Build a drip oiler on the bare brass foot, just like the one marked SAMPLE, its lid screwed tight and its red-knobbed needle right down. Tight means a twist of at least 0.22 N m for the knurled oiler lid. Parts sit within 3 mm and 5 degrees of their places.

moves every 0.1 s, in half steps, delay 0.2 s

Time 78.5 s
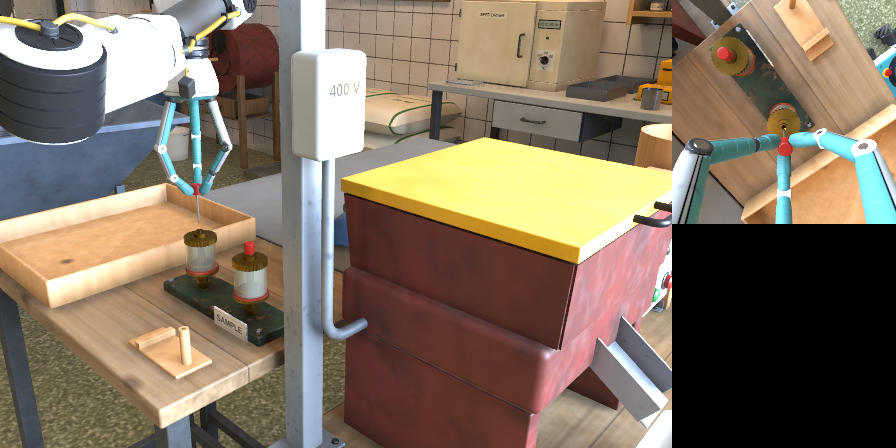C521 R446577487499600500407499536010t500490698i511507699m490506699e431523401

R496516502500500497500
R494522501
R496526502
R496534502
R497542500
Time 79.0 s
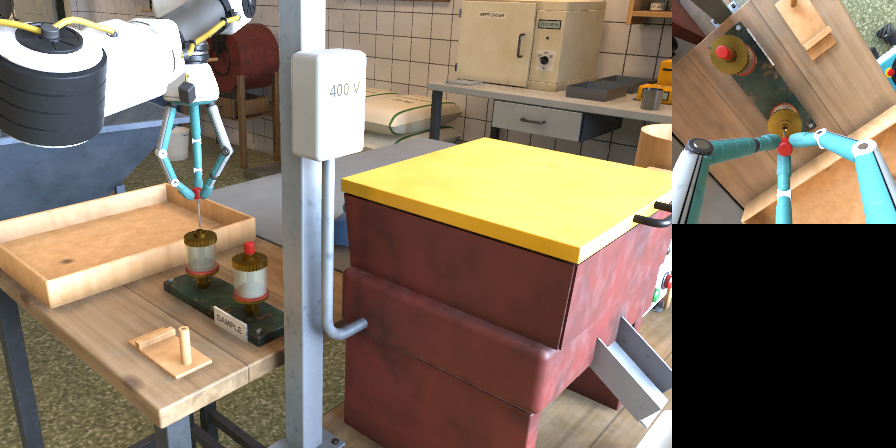C521 R446580487500600500407500536010t500490698i511507699m490506699e430524401

R496548499
R496548499
R496540499
R497530500
hold
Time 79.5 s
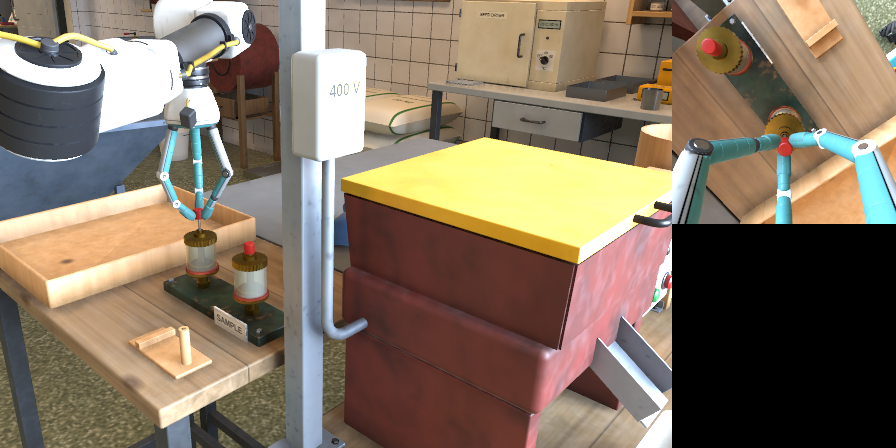C521 R446589487500600500407500536010t500490698i511507699m490506699e429528400

R497506500
hold
hold
R497498500500498500500t500506498i491495497m508496497
Rt500501500i500500501m500500501
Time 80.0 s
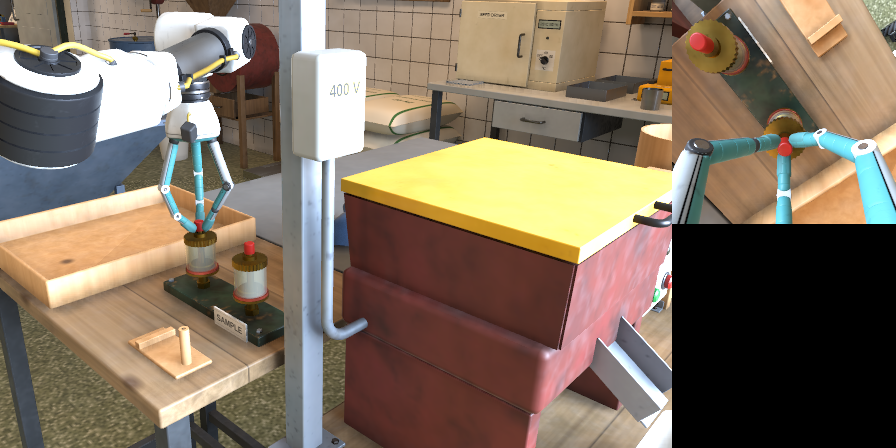C521 R446592487500600500407500536010t500490698i511507699m490506699e429529400

Rt500499500i501500500m499500500
R496494499t500498500i501501500m499501500
R495474496504502498500t500498499i502501499m499501499
R492450491511502496500t500498500m498501500
R488444480523500491500t500491500i507504500m493504500
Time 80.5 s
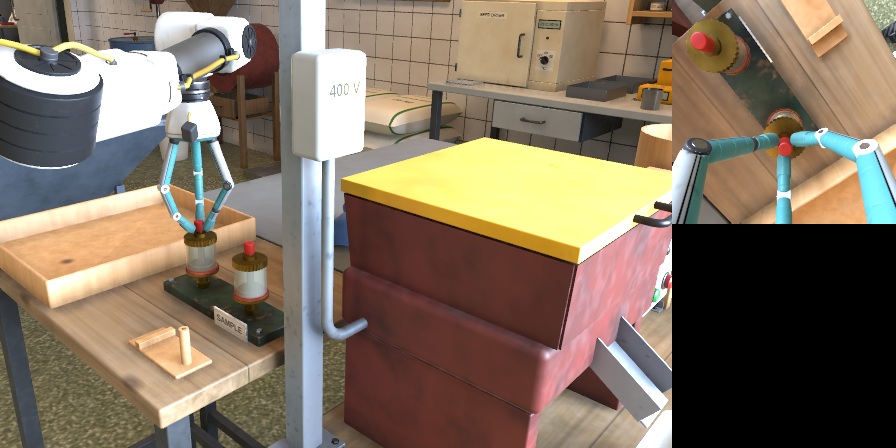C521 R446592487500600500406500535015t500487698i513508699m488507699e429528399

R485454467531500487500t500495501i503501501m496502501
R483464460538500485500t500492501i507503501m493504501
R480470461541500484500t500489500i509505500m491505500
R480472461541500484500t500484500i513508500m486508500
R481472464541498484500t500483500i515509500m485509500
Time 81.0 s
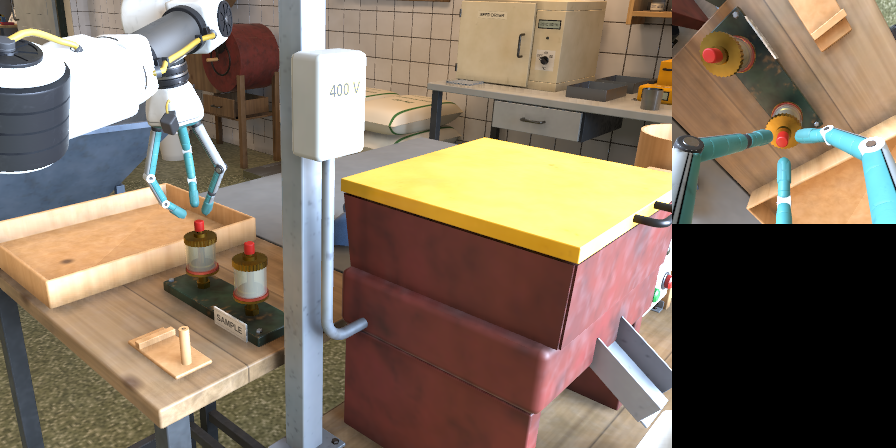C521 R444582483510597523407501536036t500475699i521512700m479512700e427524378

R482470465541498484500t500484500i514508500m485508500
R481470469537498486500t500490500
R485476475530500488500
R488480483522500492500m499501500
R492488491
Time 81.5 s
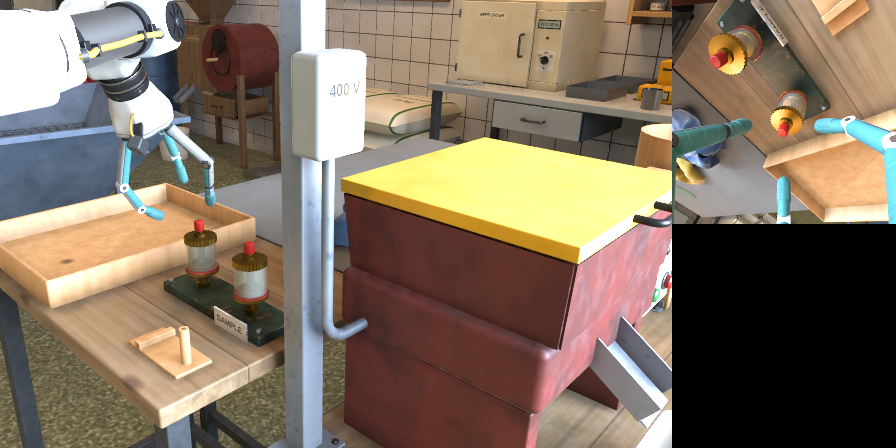C521 R442576477520585548407501536079t500454699i539523699m460523699e419512354

R494494498507498498500
R494498501
hold
R496498499500500500500
hold
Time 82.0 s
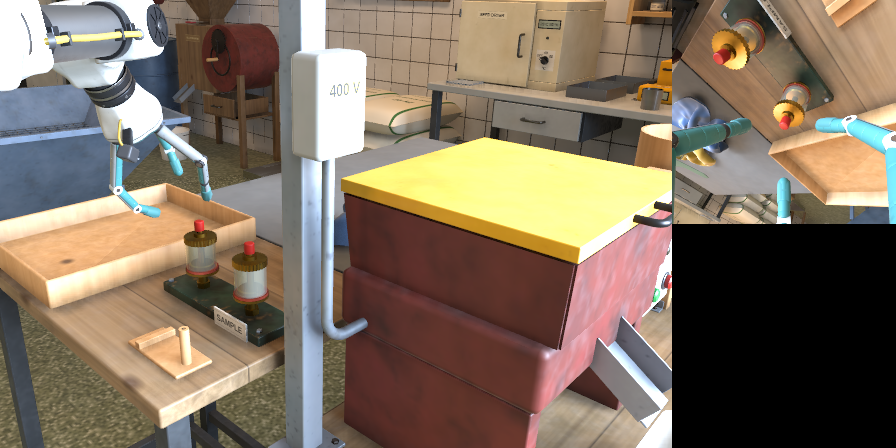C521 R442575476521582554407501536079t500454699i540523699m460523699e417508349

hold
hold
hold
hold
hold
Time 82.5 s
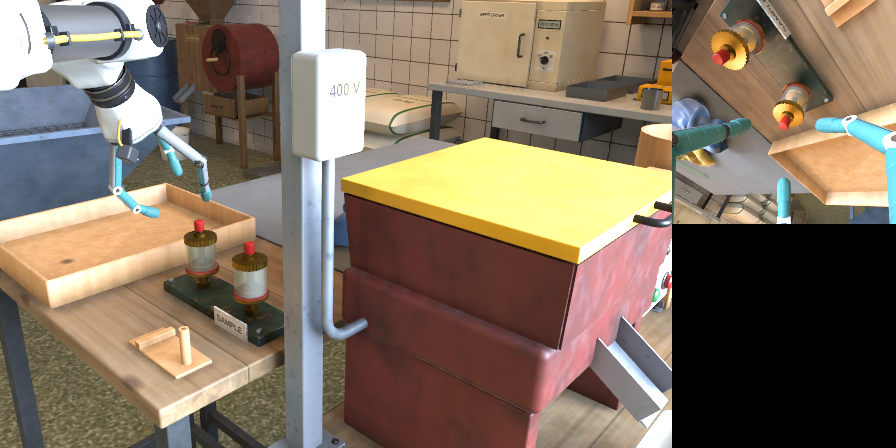C521 R441575476521582553407501536079t500454699i540523699m460523699e417508349

hold
hold
hold
hold
hold
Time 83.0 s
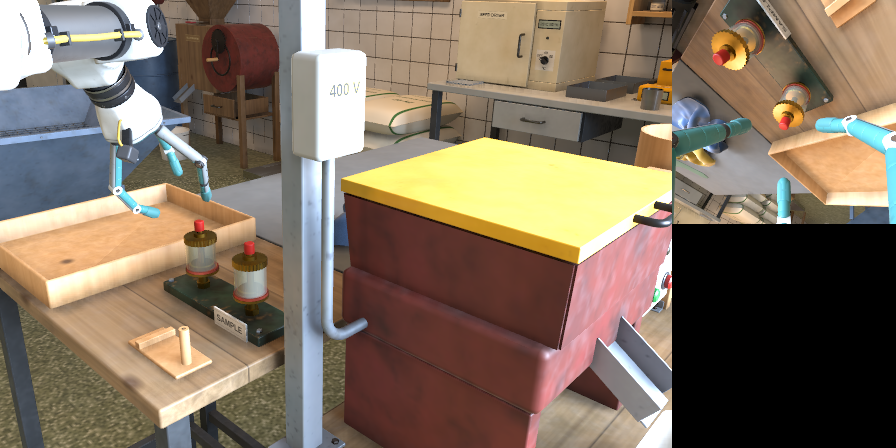C521 R441575476521582553407501536079t500454699i540523699m460523699e417508349

done
